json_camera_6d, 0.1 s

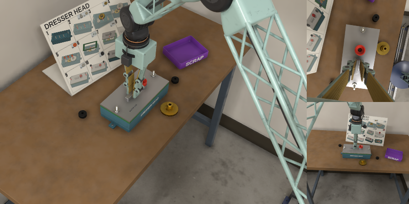R -74 -45 1588, -7 67 74, 82 46 -34, 15. Camera 1249, 7 -67 -74
{"arm": {"position": [-0.074, -0.045, 1.588], "rotation": [0.567, -0.586, 0.579, 0.821, 0.462, -0.337], "gripper": 0.015}}

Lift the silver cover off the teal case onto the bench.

{"arm": {"position": [-0.074, -0.048, 1.585], "rotation": [0.566, -0.587, 0.579, 0.821, 0.461, -0.336], "gripper": 0.000}}
